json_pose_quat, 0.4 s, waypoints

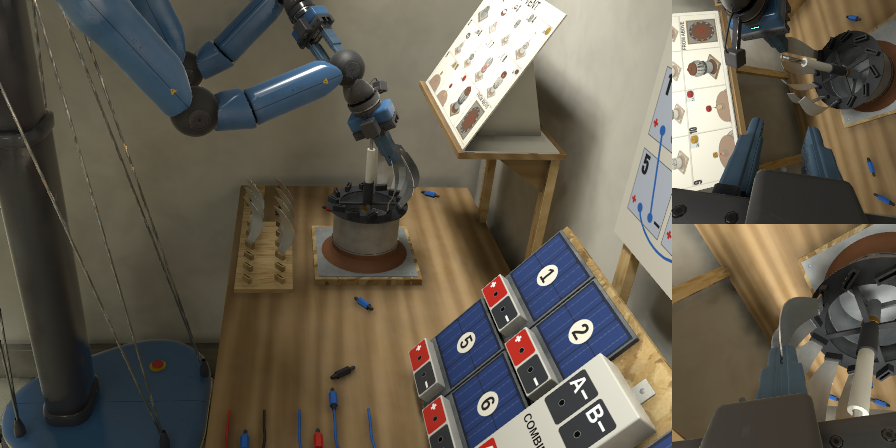R 686 -68 298, 49 -2 -87, -83 31 -47, 0. L 567 158 449, 52 -63 -59, -48 36 -80, 38. Base. Camera 451 -1423 893, 8 87 -49, 100 -6 4
{"right": {"position": [0.686, -0.068, 0.298], "rotation": [0.196, -0.567, 0.784, -0.157], "gripper": 0.000}, "left": {"position": [0.567, 0.158, 0.449], "rotation": [0.124, -0.358, 0.815, -0.438], "gripper": 0.038}, "base": [0.000, 0.000, 0.000]}

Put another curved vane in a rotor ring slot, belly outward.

{"right": {"position": [0.686, -0.069, 0.287]}}
